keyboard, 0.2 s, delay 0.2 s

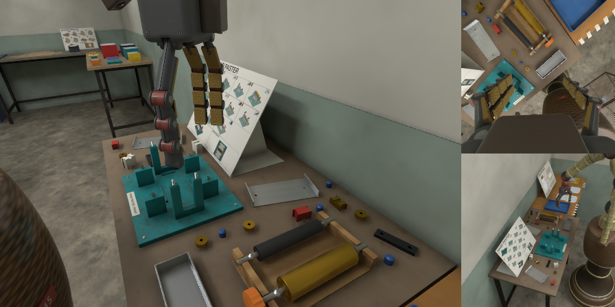R -53 148 316, 0 100 0, -24 0 -97, 114. Base. Camera 433, -2 49 87, 100 3 0

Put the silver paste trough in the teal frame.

> a11 f49 s17 e13 x30
